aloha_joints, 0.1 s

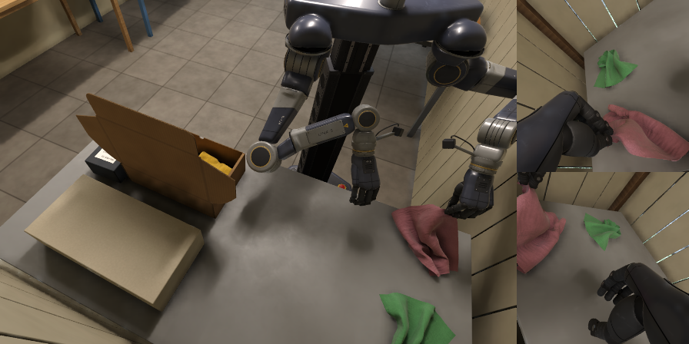R joints 24 51 -85 126 20 -107 71, 366 -28 908, 0 0 -100, 99 13 0, 36, tips 15 21 124, 21 72 125, 4 73 125, -13 73 121, -28 75 110. L joints 69 82 -91 121 59 -64 42, 444 205 937, 0 0 -100, -97 25 0, 0, tips 14 -40 125, 21 -50 126, 5 -48 126, -13 -47 122, -28 -49 109. Torso joints 548. Base. Camera 820 -378 1642, -59 4 -81, 2 100 4
[1.209, 1.431, -1.590, 2.114, 1.029, -1.120, 0.731, 0.00, 0.014, -0.040, 0.125, 0.021, -0.050, 0.126, 0.005, -0.048, 0.126, -0.013, -0.047, 0.122, -0.028, -0.049, 0.109, 0.424, 0.890, -1.479, 2.202, 0.348, -1.872, 1.231, 0.38, 0.015, 0.021, 0.124, 0.021, 0.072, 0.125, 0.004, 0.073, 0.125, -0.013, 0.073, 0.121, -0.028, 0.075, 0.110, 0.548, 0.000, 0.000, 0.000]

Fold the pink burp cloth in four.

[1.197, 1.465, -1.537, 2.133, 1.079, -1.160, 0.745, 0.00, 0.020, -0.079, 0.104, 0.019, -0.029, 0.116, 0.005, -0.037, 0.120, -0.013, -0.047, 0.122, -0.028, -0.050, 0.109, 0.455, 0.888, -1.494, 2.214, 0.353, -1.856, 1.214, 0.38, 0.015, 0.021, 0.124, 0.021, 0.072, 0.126, 0.004, 0.072, 0.125, -0.013, 0.073, 0.121, -0.028, 0.074, 0.110, 0.547, 0.000, 0.000, 0.000]
